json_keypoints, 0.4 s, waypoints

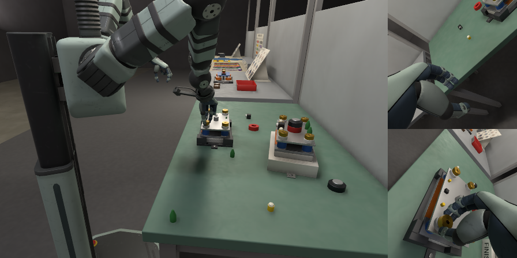R 412 -87 942, -1 1 -100, 72 69 0, 18, tips 12 24 104, 21 55 106, 5 55 105, -8 34 48. L 374 388 1016, 0 0 -100, -94 34 0, 37, tips 12 -15 105, 20 -64 105, 5 -64 105, -8 -34 55. Base. Camera 53 -863 1248, 34 86 -37, 93 -37 1
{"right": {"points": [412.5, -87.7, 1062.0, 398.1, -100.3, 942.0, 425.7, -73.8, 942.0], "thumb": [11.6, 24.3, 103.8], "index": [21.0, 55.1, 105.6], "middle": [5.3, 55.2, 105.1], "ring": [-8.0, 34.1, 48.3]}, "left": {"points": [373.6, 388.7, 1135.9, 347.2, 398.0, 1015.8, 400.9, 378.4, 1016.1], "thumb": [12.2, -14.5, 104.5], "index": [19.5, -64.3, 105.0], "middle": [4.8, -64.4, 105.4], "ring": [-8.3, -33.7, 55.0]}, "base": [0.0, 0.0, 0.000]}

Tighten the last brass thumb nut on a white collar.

{"right": {"points": [410.2, -85.2, 1062.3, 398.0, -87.0, 942.3, 421.4, -84.3, 942.2], "thumb": [14.6, 37.7, 99.6], "index": [19.1, 45.5, 102.6], "middle": [4.4, 46.4, 102.2], "ring": [-8.0, 34.6, 47.9]}, "left": {"points": [373.1, 389.8, 1135.6, 346.8, 398.9, 1015.4, 400.5, 379.3, 1015.7], "thumb": [12.3, -14.2, 104.6], "index": [19.5, -64.4, 105.0], "ring": [-8.3, -33.7, 54.4]}, "base": [0.0, -0.1, 0.000]}
